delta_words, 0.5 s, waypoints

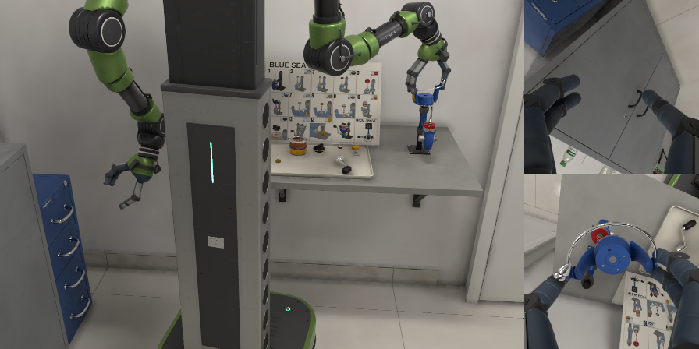R 516 537 1671, -1 100 0, -95 -1 -32, 92, tips 0 -55 145, 12 55 146, -12 54 147. L -430 783 1432, -70 71 -5, 53 47 -70, 72, tips 0 45 145, 12 -44 146, -12 -44 146. Base. Camera 1567, 0 45 89, 100 0 0

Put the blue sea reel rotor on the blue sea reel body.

R right 27 down 5 near 3 cw 2 close 15t500510500i500491500m500494500 L right 0 open 1t500500500i500500500m500500500
